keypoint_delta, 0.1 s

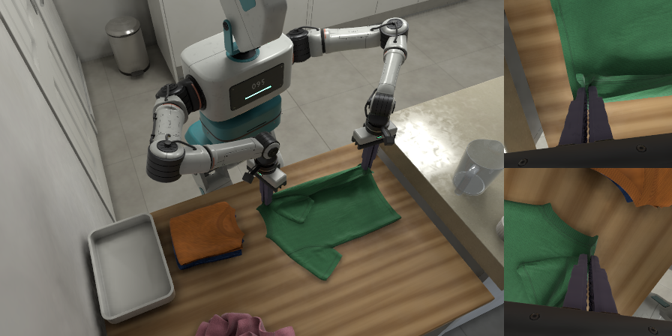R 26 1092 747, 1 100 -3, -67 3 74, 4. L 365 1052 856, 2 100 -5, -94 0 -34, 4. Base. Camera 1952, -2 78 63, 100 2 0

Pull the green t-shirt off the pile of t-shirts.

R496509507496500505502500498 L496512510494500503502500506 B500500500
